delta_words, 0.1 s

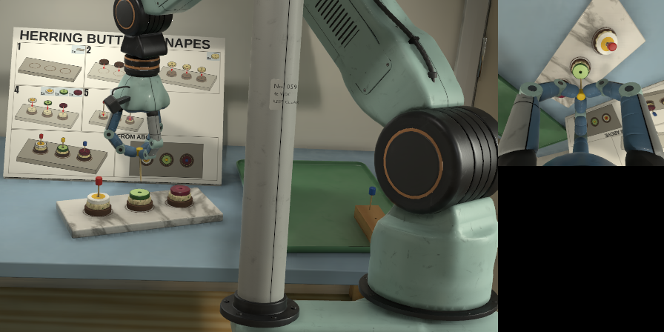R -156 493 1361, 0 100 0, -58 1 82, 7, tips 0 -12 132, 11 6 132, -9 5 132. Base. Camera 604, 2 34 94, 100 -7 0

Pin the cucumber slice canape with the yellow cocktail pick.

R down 1 tipaway 0 close 7t500504497i494496496m506496495
